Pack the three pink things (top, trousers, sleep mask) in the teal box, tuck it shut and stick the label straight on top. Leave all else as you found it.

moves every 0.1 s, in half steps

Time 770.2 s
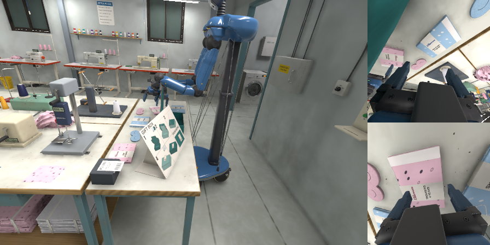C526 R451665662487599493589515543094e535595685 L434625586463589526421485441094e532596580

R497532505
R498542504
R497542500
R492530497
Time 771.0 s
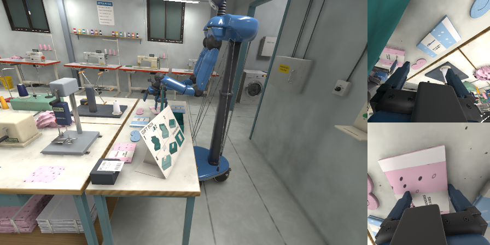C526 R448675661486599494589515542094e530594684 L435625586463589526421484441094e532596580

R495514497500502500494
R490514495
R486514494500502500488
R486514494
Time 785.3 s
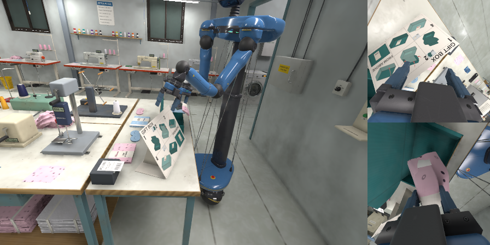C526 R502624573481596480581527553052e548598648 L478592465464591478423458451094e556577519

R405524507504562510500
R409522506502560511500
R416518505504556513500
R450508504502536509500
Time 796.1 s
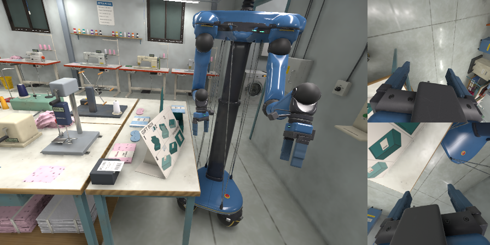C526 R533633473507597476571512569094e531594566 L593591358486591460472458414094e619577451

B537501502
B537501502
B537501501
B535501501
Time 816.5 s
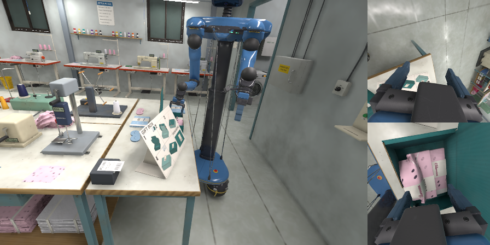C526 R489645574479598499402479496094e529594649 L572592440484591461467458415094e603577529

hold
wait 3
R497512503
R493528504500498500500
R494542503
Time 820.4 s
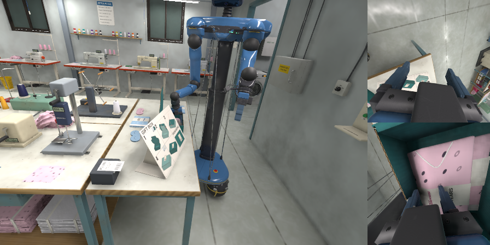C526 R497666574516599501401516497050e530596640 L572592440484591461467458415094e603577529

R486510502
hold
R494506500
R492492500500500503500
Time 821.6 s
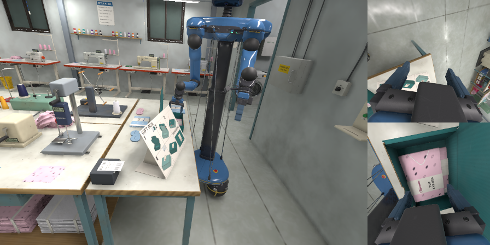C526 R489645574485599499401485497090e531594647 L572592440484591461467458415094e603577529

R499500499
hold
hold
hold
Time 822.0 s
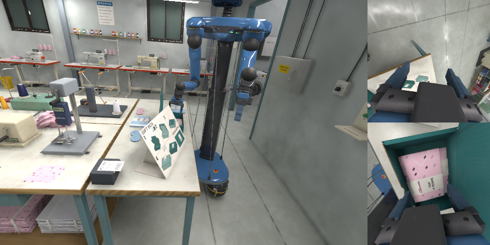C526 R488645574485599499401485497090e531594647 L572592440484591461467458415094e603577529

R497458481492514512500
R492416458482530524500
R492396446474538531500
R489388443470542532500
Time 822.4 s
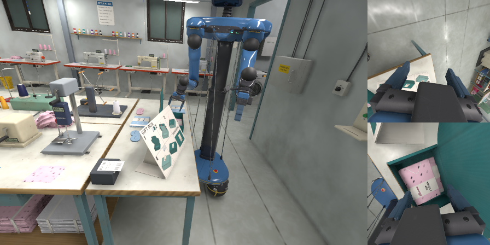C526 R487633568472596493405473513090e526595646 L572592440484591461467458415094e603577529

R483384442466544531500
R478388445463544528500
R468394449462544523500
R456398454459546520500
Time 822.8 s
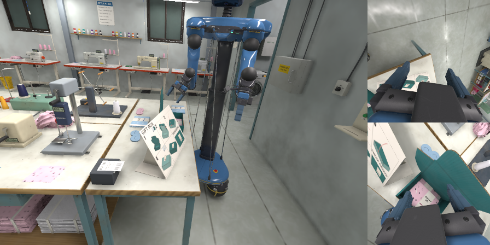C526 R483608556448584483423462551090e521597634 L572592440484591461467458415094e603577529

R438410464460548515500
R422424476461548508503
R408444496463548498500
R401466516464550489500
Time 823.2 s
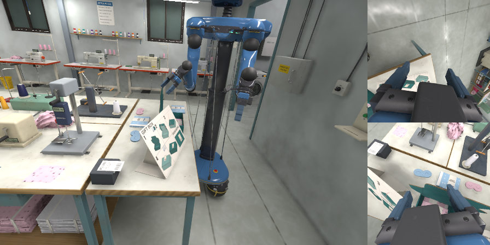C526 R466589549435574482454481587090e519598619 L572592440484591461467458415094e603577529

R401490543466550482500
R407512564470550478500
R417530582473548476500
R427544592477548475500
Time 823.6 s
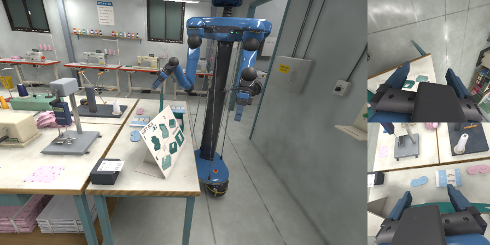C526 R448589559440579487485505599093e515598617 L572592440484591461467458415094e603577529

R436552600482546473500
R442556603485546474500
R449560605489546475500
R452562605490546477500
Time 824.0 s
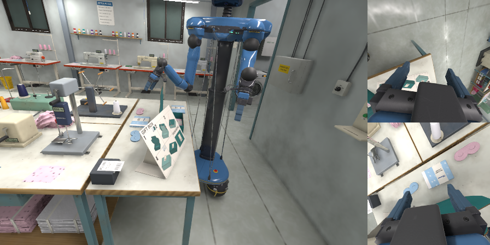C526 R433600581453588494523518596093e513598620 L572592440484591461467458415094e603577529

R456566604491546478500
R462564596495542480500
R478542560498526489500
R495516521
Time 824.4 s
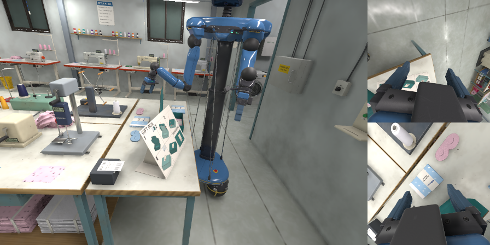C526 R424613602467594502555517582093e510597621 L572592440484591461467458415094e603577529

hold
R504500499501500499500
R501500499
hold
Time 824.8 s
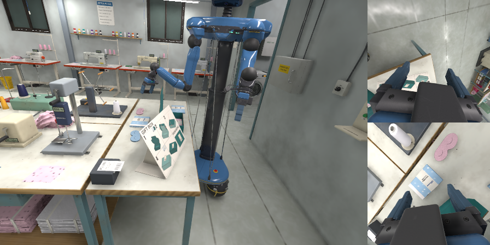C526 R424614603467595503556517581093e510597621 L572592440484591461467458415094e603577529

hold
hold
R482532540499520493500
R466566579499538487500
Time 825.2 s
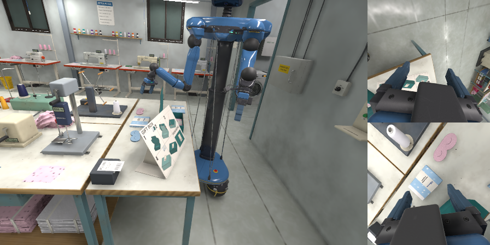C526 R422617606470595504561516577093e509597621 L572592440484591461467458415094e603577529

R459582593499544487500
R457588590503546489500
R454590581508546491500
R455592575509546492500
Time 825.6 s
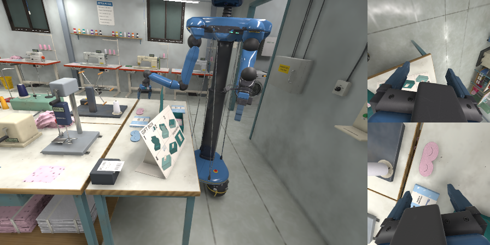C526 R414634623481597513582509556093e501596623 L572592440484591461467458415094e603577529

R453594571512546495500
R454596568513546496500
R457588560513542496500
R462576550513536499500
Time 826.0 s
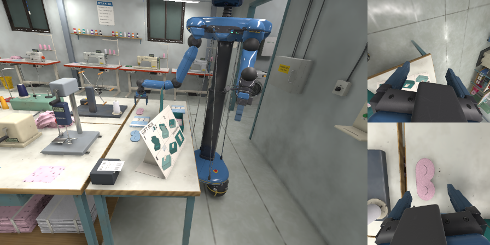C526 R403657640494596527598500521093e486591624 L572592440484591461467458415094e603577529

R476546530507522502500
hold
R500500500501500501500
hold
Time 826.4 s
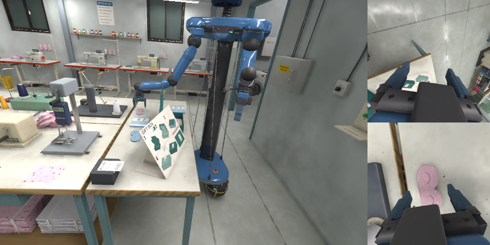C526 R400663644497595531599500512093e480589625 L572592440484591461467458415094e603577529

R500498500
R499502501
R500532500
R499560499497502500500
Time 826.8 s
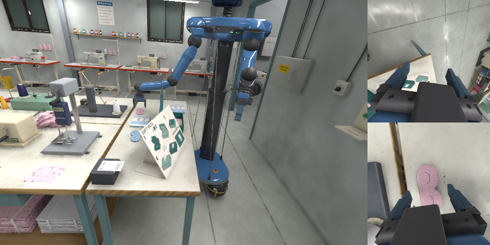C526 R400666644496595531599500512093e479588624 L572592440484591461467458415094e603577529

R499558499
R500538500
R501518499
R501504499
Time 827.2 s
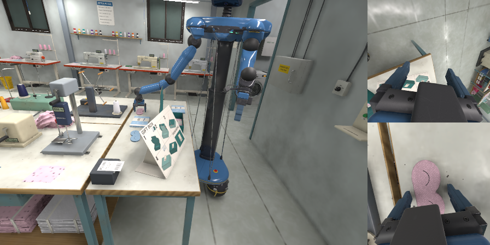C526 R400675643497595530599500511093e474586625 L572592440484591461467458415094e603577529

hold
R500498500500500500460
R500500500500500500460
R499500501500500500460
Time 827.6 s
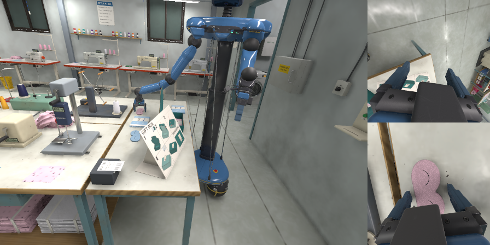C526 R400675643497595530599500511093e474586625 L572592440484591461467458415094e603577529

hold
R500498500500500500460
R503500500500500500460
R500500500500500500490
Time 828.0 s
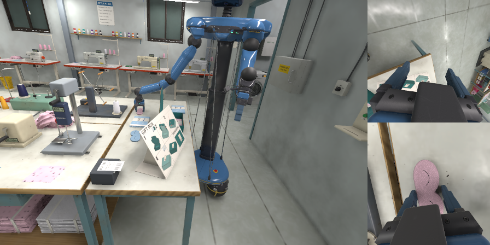C526 R400675643497595530599500511060e474586625 L572592440484591461467458415094e603577529

R500500500500500500490
R500500500500500500490
R500498500500500500490
R499490501500500500490
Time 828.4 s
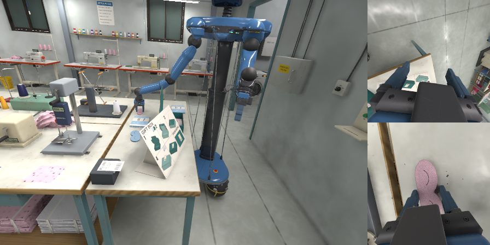C526 R400675643497595530599500511055e474586625 L572592440484591461467458415094e603577529

R499472501500500500490
R501454501500500500490
R503434500500500500490
R503422500500500500490
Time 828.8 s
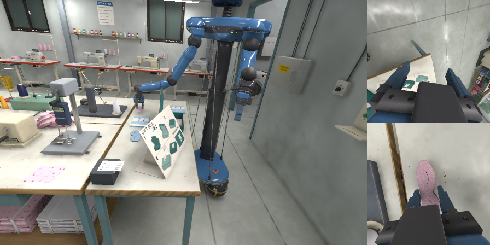C526 R399665643496595530599500511045e479588625 L572592440484591461467458415094e603577529

R503446500500500500490
R500480500500500500490
R499498501501500499490
R499500501501500499490
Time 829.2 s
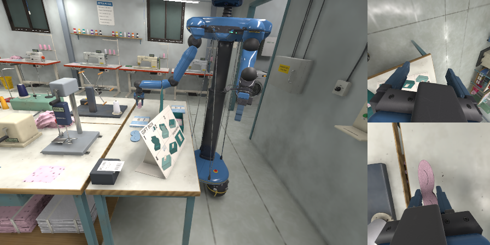C526 R400658643496595530599500511038e481589625 L572592440484591461467458415094e603577529

R500500500500500500490
R501500499500500500490
R503500500500500500490
hold
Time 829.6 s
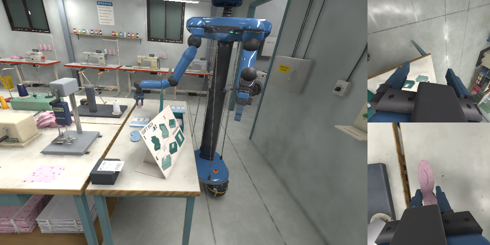C526 R400658643497595531599500511037e481589624 L572592440484591461467458415094e603577529

hold
R515466478496478501500
R534432454493456501500
R546414440491444502500
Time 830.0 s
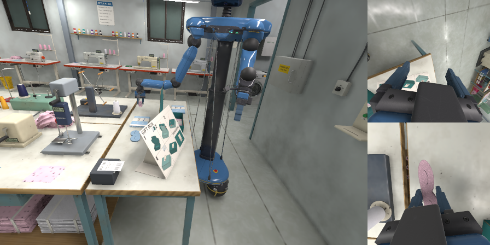C526 R402653640492596528597501523036e489592624 L572592440484591461467458415094e603577529

R551408433491438502500
R548408428490436504500
R546412422491436505500
R540418413494436505500
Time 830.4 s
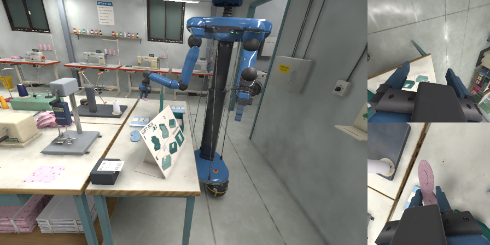C526 R412633625479597515577507564036e503596622 L573592440484591461468458415094e603577529

R534424403497436505500
R529432391498438504500
R524440382500440506500
R516454376501440507500
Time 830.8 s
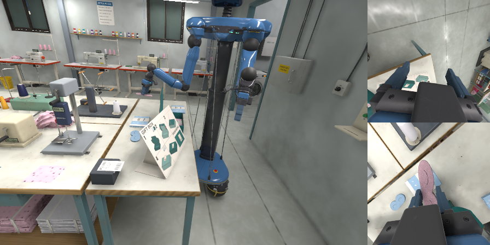C526 R420618603471596501539511591036e506597620 L572592440484591461467458415094e603577529

R512466372503442506500
R512474369504444504500
R513480368504444504500
R516482368504446504500
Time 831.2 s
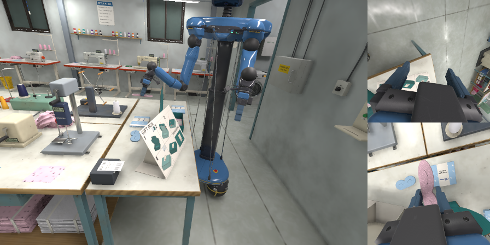C526 R423610572468594489491508599036e501595613 L572592440484591461467458415094e603577529

R522484368505446503500
R530486369505446503500
R533486369504446504500
R534486370503448506500
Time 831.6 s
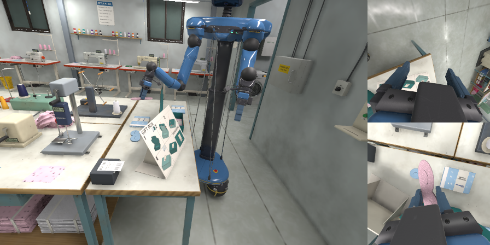C526 R429607543471594482453503588036e496592601 L572592440484591461467458415094e603577529

R533486372501448504500
R531486381501452504500
R527486398503458503500
R518490439501474501500
